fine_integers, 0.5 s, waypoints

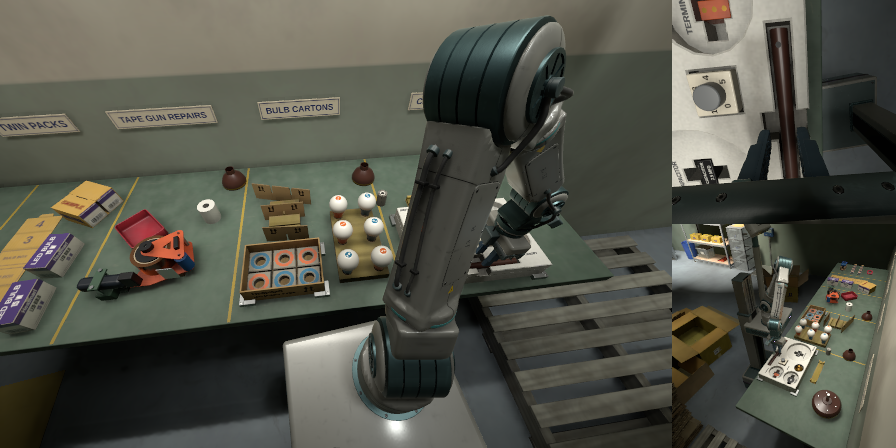R 253 -318 93, 0 1 -100, -100 10 1, 27. Base. Camera -3 133 669, 60 -13 -79, -22 -98 0
25272,-31847,9255,-21057,23254,173,2700,0,0,0

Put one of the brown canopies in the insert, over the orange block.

43448,-24427,11545,-24898,19050,126,5000,2,1,1
